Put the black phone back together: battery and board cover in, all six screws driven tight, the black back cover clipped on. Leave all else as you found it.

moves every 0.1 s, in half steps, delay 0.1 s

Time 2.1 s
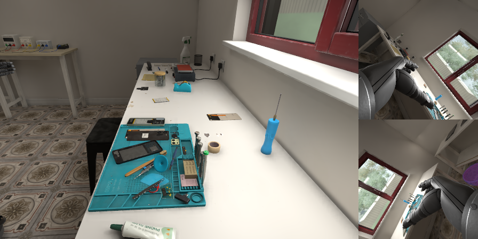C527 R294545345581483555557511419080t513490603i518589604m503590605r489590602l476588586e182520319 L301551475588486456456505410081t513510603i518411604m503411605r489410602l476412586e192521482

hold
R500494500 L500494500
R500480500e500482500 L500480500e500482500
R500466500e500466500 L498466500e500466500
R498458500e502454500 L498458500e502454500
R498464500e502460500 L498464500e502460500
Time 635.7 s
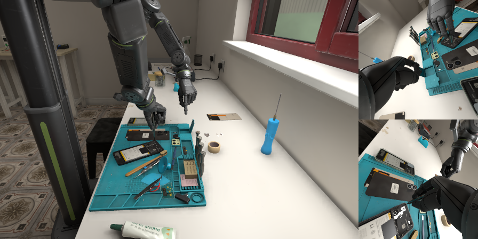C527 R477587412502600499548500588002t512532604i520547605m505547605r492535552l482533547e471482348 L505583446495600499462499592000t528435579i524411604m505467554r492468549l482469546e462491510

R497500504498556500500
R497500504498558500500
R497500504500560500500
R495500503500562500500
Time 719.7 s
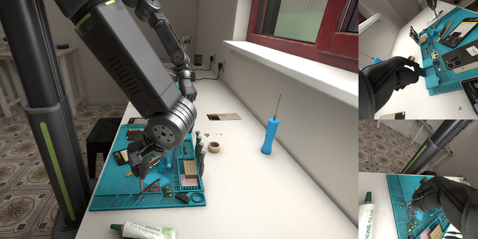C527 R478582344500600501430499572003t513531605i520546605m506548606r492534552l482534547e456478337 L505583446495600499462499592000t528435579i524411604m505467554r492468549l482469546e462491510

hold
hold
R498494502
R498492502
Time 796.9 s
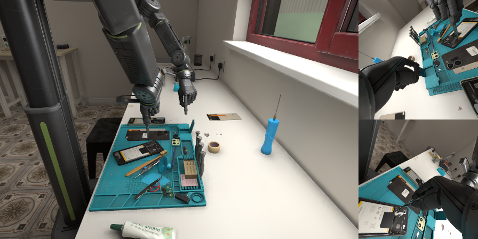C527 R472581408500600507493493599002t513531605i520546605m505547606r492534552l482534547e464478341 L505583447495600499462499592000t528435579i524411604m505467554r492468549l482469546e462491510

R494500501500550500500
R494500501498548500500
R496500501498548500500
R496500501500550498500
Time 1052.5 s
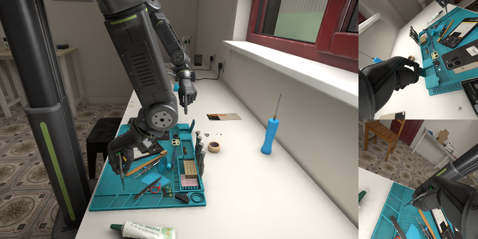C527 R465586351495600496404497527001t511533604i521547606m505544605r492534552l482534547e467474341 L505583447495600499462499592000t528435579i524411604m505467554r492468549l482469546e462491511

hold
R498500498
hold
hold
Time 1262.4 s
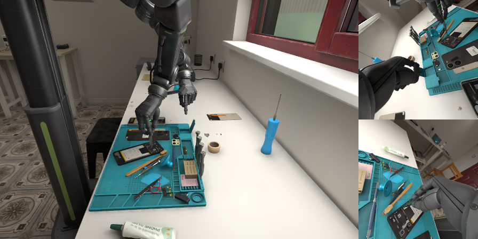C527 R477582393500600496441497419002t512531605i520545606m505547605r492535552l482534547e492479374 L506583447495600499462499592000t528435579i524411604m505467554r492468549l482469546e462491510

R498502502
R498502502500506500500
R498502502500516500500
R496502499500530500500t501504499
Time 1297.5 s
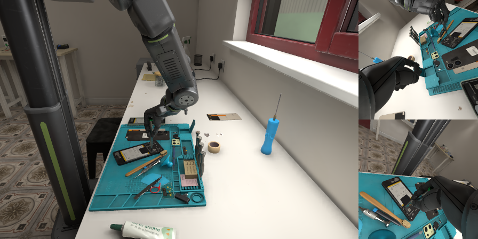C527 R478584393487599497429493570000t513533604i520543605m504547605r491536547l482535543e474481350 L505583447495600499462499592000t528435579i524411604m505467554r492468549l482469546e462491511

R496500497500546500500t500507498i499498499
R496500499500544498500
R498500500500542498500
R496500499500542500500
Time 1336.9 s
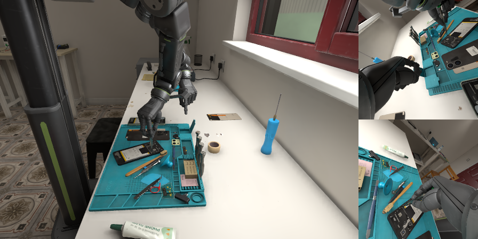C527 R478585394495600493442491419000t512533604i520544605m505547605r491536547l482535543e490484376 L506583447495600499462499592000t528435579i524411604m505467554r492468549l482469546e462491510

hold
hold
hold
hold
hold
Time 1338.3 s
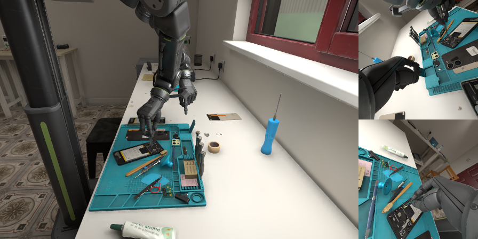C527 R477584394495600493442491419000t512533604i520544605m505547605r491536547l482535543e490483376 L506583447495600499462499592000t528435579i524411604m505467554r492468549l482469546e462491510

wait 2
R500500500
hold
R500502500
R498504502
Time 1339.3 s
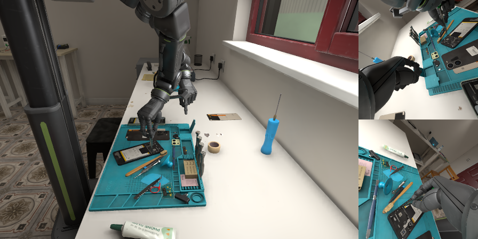C527 R478585394495600493442491419000t512533604i520544605m505547605r491536547l482535543e490484376 L505583447495600499462499592000t528435579i524411604m505467554r492468549l482469546e462491510

hold
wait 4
R498496500
R498494500
hold
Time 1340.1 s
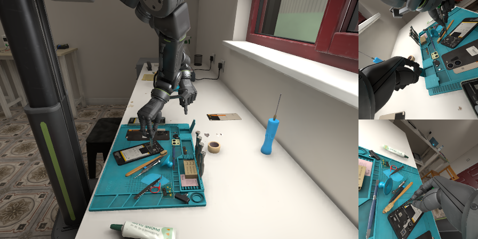C527 R478585394495600493442491419000t512533604i520544605m505547605r491536547l482535543e490484376 L505583447495600499462499592000t528435579i524411604m505467554r492468549l482469546e462491510

R496494501
hold
hold
hold
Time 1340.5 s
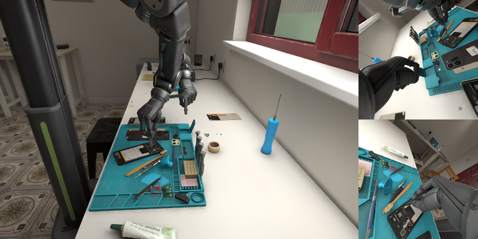C527 R478584394495600493442491419000t512533604i520544605m505547605r491536547l482535543e490483375 L506583447495600499462499592000t528435579i524411604m505467554r492468549l482469546e462491510

hold
hold
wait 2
R498502502
R498504502
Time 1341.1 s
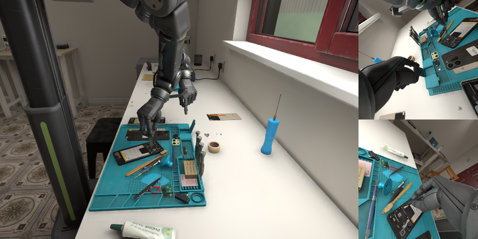C527 R478585394495600493442491419000t512533604i520544605m505547605r491536547l482535543e490483376 L506583447495600499462499592000t528435579i524411604m505467554r492468549l482469546e462491510

hold
hold
hold
hold
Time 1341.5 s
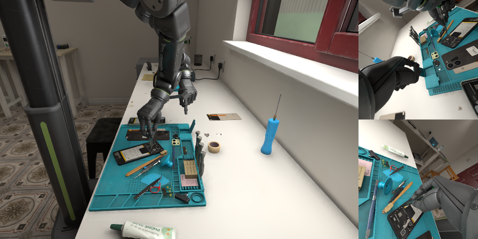C527 R478585394495600493442491419000t512533604i520544605m505547605r491536547l482535543e490484376 L506583447495600499462499592000t528435579i524411604m505467554r492468549l482469546e462491510

hold
Rt501505499
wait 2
R498500502
R498502502
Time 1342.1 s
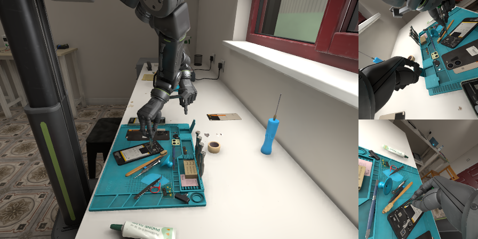C527 R478585394495600493442491419000t513533604i520544605m505547605r491536547l482535543e490484376 L506583447495600499462499592000t528435579i524411604m505467554r492468549l482469546e462491510

R498504502
R498506500
R498506500500506500500
R498506500500516500500
R498504500500528500500
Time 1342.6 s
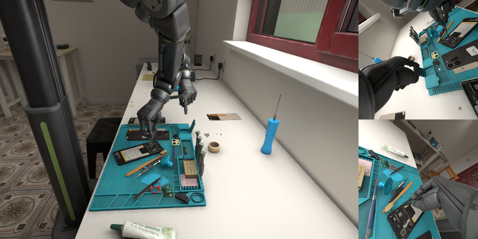C527 R478585394495600493441491420000t513533604i520544605m505547605r491536547l482535543e490484376 L505583447495600499462499592000t528435579i524411604m505467554r492468549l482469546e462491510

R500504498500536500500
R500504498500544500500
R500504500500546500500
R498504500500548500500t501506498i500499500
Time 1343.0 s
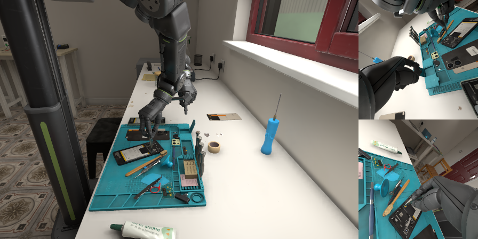C527 R478586394493600494426491433000t512533604i520543605m505547605r491536547l482535543e488484373 L505583447495600499462499592000t528435579i524411604m505467554r492468549l482469546e462491510

R498504500500548500500
R498504500500548500500
R498504498500548500500
R500504498500550500500
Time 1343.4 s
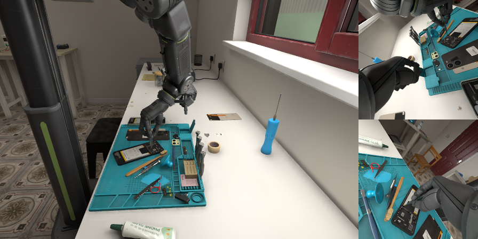C527 R478586394492600496411491455000t512533604i520542605m505547605r491536547l482535543e487485369 L505583447495600499462499592000t528435579i524411604m505467554r492468549l482469546e462491510

R500502498500550500500
R498502498500550500500
R498502498500548498500
R498504500500548498500
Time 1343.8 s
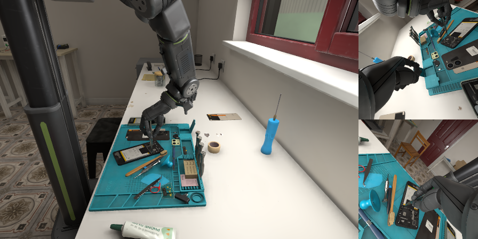C527 R478586394491600498402491480000t512533604i520542605m505548605r491536547l482535543e484484365 L505583447495600499462499592000t528435579i524411604m505467554r492468549l482469546e462491510

R498504498500548500500
R498504498500548500500
R498502498500548500500
R498502500500548500500
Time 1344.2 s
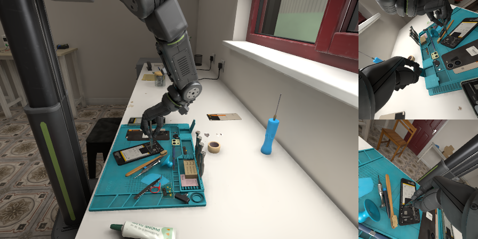C527 R478586394491600500401491506000t511533604i520542605m505548605r491536547l482535543e481484360 L505583447495600499462499592000t528435579i524411604m505467554r492468549l482469546e462491510

R498502498500550500500
R496502497500550500500
R496502497500550498500
R496502499500548498500t502506498i499500500
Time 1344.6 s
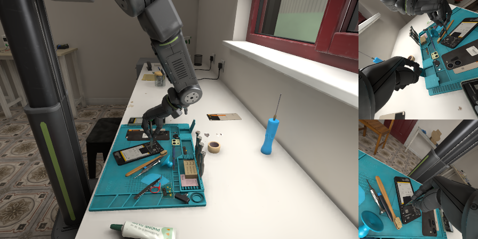C527 R478586394491600503406491532000t512533604i520543605m505547605r491536547l482535543e478484355 L505583447495600499462499592000t528435579i524411604m505467554r492468549l482469546e462491510

R496502499500548500500
R496502499500548500500
R496502499500546500500
R498502498500546500500
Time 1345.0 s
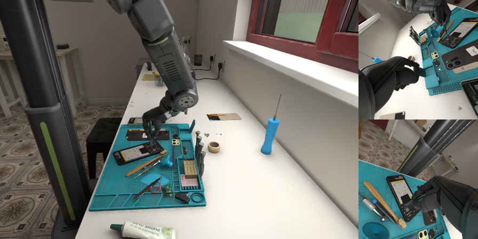C527 R478586394492600505418491556000t512533604i520543605m505548605r491536547l482535543e474483351 L505583447495600499462499592000t528435579i524411604m505467554r492468549l482469546e462491511

R498502498500544500500
R496502497500544500500
R496502499500544498500
R496504499500542498500
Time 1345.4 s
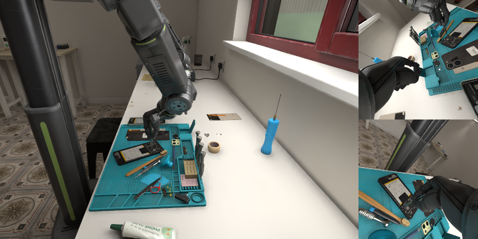C527 R478586393494600507433491574000t512533604i520543605m505548605r491536547l482535543e470482347 L505583447495600499462499592000t528435579i524411604m505467554r492468549l482469546e462491511

R496502499500542500500
R496502499500540500500
R496502499500538500500
R496502499500538500500
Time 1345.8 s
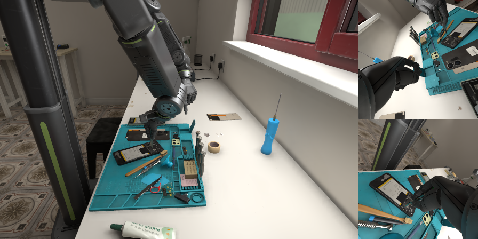C527 R478586393496600508452491587000t512533604i520544606m505548605r491536547l482535543e467481344 L505583447495600499462499592000t528435579i524411604m505467554r492468549l482469546e462491511

R496502499500536500500
R496502499500536500500
R496504499500534500500
R498502500498530498500
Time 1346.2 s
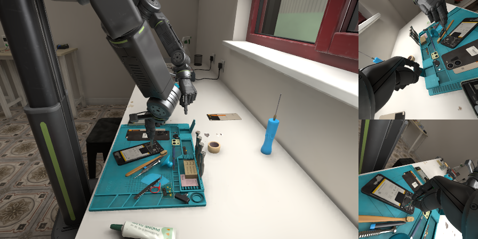C527 R478586393497600509470491595000t512533604i520544606m505548605r491536547l482535543e463480341 L505583447495600499462499592000t528435579i524411604m505467554r492468549l482469546e462491511

R496502499500526498500
hold
R496502499500510500500
hold
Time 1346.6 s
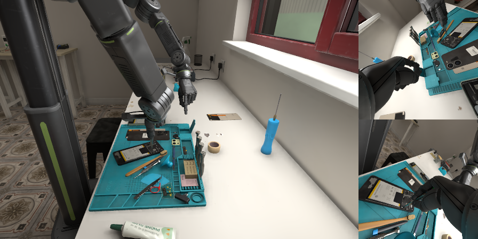C527 R478586393499600509483491598000t512533604i520544606m505548605r491536547l482535543e461480340 L505583447495600499462499592000t528435579i524411604m505467554r492468549l482469546e462491511

R498502502
hold
hold
hold
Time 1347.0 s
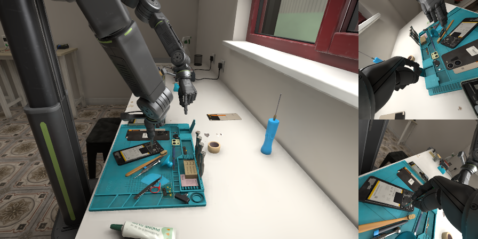C527 R478586393499600509484491598000t512533604i520544606m505548605r491536547l482535543e461480340 L505583447495600499462499592000t528435579i524411604m505467554r492468549l482469546e462491511

hold
R498500500
R498496500
R496490499
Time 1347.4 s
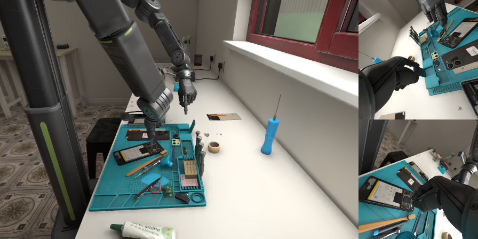C527 R478586393499600509484491598000t512533604i520544606m505548605r491536547l482535543e461480340 L505583447495600499462499592000t528435579i524411604m505467554r492468549l482469546e462491511

R496486501500496500500
R496486501500482500500i499497499
R496492501500466500500
R498496502500448500500e537502524
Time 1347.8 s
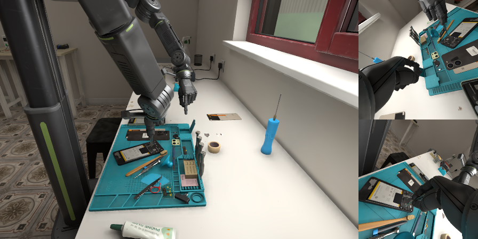C527 R478584393498600509477491597000t513533604i520544606m505547605r491536547l482535543e462478340 L505583447495600499462499592000t528435579i524411604m505467554r492468549l482469546e462491511

R500498500500436500500
R502498500500422500500
R502500502500410500500
R500500502500396500500
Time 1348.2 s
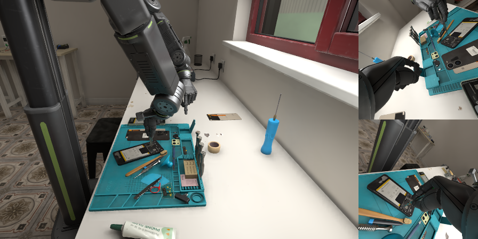C527 R478584393495600509441490580000t513533604i520544606m505547605r491536547l482535543e469480345 L506583447495600499462499592000t528435579i524411604m505467554r492468549l482469546e462491511

R502500502500384500500
R501498504500374500500
R501498504500368500500
R501498506500368500500
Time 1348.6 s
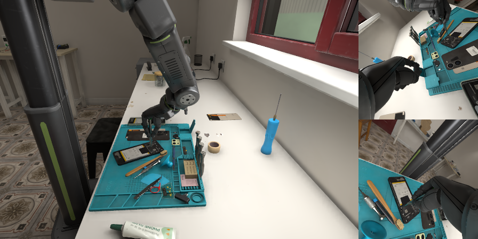C527 R478584393491599505404490526000t513533604i520544606m505547605r491536547l482535543e478483356 L506583447495600499462499592000t528435579i524411604m505467554r492468549l482469546e462491511

R501498506498372500500e554508583
R501498506498380500500
R499498506498390500500
R497500506500402502500
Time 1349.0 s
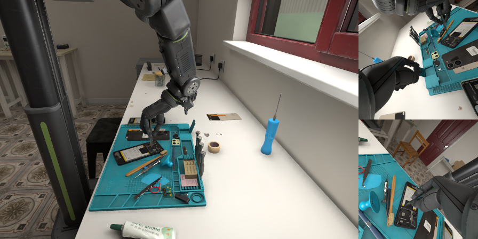C527 R478584394490599498409490460000t513533604i520544606m505547605r491536547l482535543e486483367 L506583447495600499462499592000t528435579i524411604m505467554r492468549l482469546e462491510

R497500506500414502500
R497500506500426500500
R497498506500440500500t499506499
R495498503500460500500
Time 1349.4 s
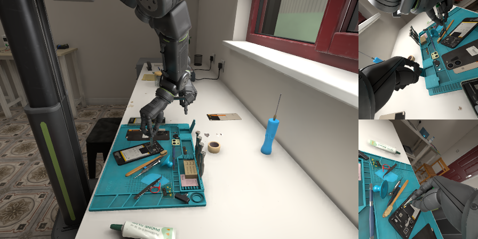C527 R478584394492599494435490425000t513533604i520544606m505547605r491536547l482535543e489484374 L506583447495600499462499592000t528435579i524411604m505467554r492468549l482469546e462491510

R496498501498478500500
hold
hold
hold
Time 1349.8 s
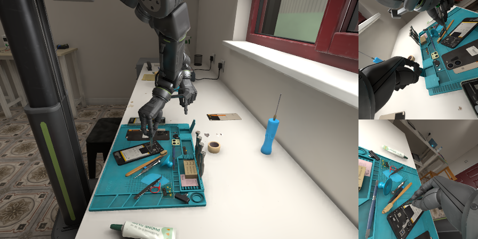C527 R478584394492599492443489419000t512533605i520544606m505547605r491536547l482535543e489484375 L506583447495600499462499592000t528435579i524411604m505467554r492468549l482469546e462491510

hold
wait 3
R498500502504500499500
R498502502507500497500
R498502500509500497500
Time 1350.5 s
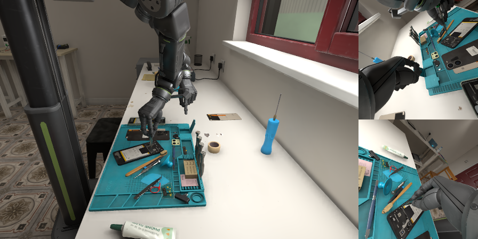C527 R478584394493600494442491419000t512533605i520544606m505547605r491536547l482535543e489484375 L506583447495600499462499592000t528435579i524411604m505467554r492468549l482469546e462491510

R498502500509500497500
hold
hold
hold
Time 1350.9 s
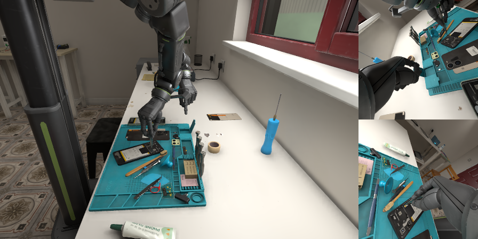C527 R478585394494600498442494419000t512533605i520544606m505547605r491536547l482535543e489484373 L506583447495600499462499592000t528435579i524411604m505467554r492468549l482469546e462491510

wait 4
R496500501
R496502499
R496504499
R498504500
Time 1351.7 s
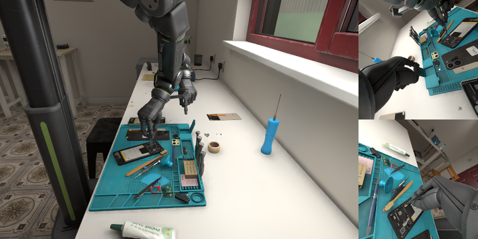C527 R478585394494600498442494419000t512533605i520544606m505547605r491536547l482535543e489484373 L506583447495600499462499592000t528435579i524411604m505467554r492468549l482469546e462491510

hold
R498502502
hold
hold
hold
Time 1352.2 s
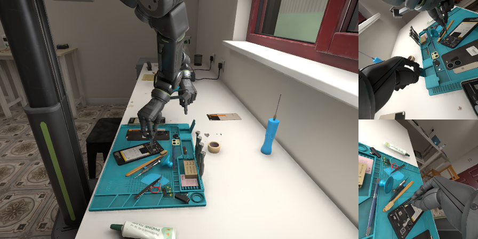C527 R478586394494600498442494419000t512533605i520544606m505547605r491536547l482535543e489484373 L505583447495600499462499592000t528435579i524411604m505467554r492468549l482469546e462491510

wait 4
R498504502
hold
R498504502500502500500
R498504500500508500500
R500504500500516500500
R500504498500526500500
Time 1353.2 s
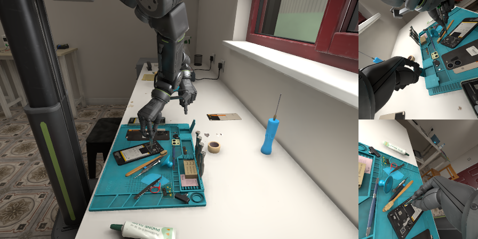C527 R478586394493600498440494421000t512533605i520544606m505547605r491536547l482535543e488484373 L505583447495600499462499592000t528435579i524411604m505467554r492468549l482469546e462491510

R500504498500536500500t500507497m500496499
R498504498500544500500
R498504500500548498500
R498504500500548498500
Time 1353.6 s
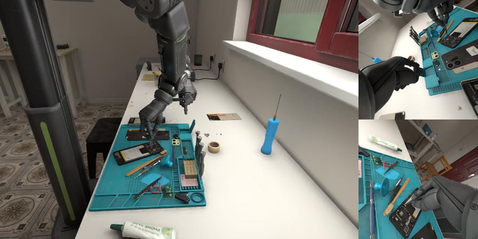C527 R478586394493600499424494435000t511533604i520543605m505548605r491536547l482535543e487484370 L505583447495600499462499592000t528435579i524411604m505467554r492468549l482469546e462491510

R500504500500548498500
R498504498500548500500
R500504500500548500500
R498502500500548500500
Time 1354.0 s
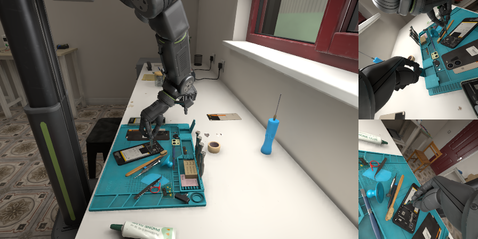C527 R478586394493600501410494457000t510533604i519542605m505549606r491536547l482535543e485484366 L505583447495600499462499592000t528435579i524411604m505467554r492468549l482469546e462491510

R500502498500546500500t504506498i500501500m499494497
R498502500502540500500
R498502498500532500500
R498502500500522498500
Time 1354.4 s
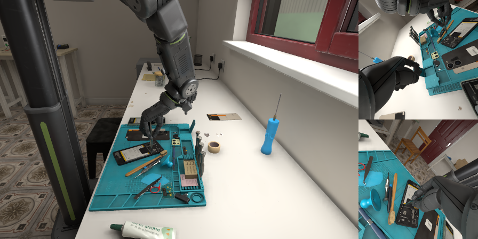C527 R478586394493600503403494479000t512533604i520544605m504548605r491536547l482535543e483484363 L505583447495600499462499592000t528435579i524411604m505467554r492468549l482469546e462491510

hold
Rt500506499i499497499m500494498
hold
R498502502500500500500
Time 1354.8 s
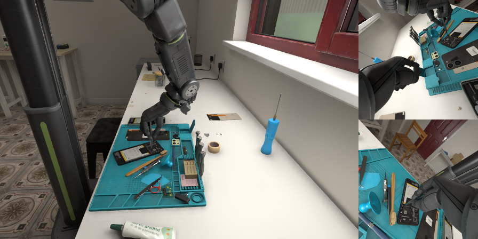C527 R478586394494600503401495484000t512533604i520544605m504547605r491536547l482535543e482484362 L505583447495600499462499592000t528435579i524411604m505467554r492468549l482469546e462491510

hold
R498500502
R498498500
R498494500e506494501
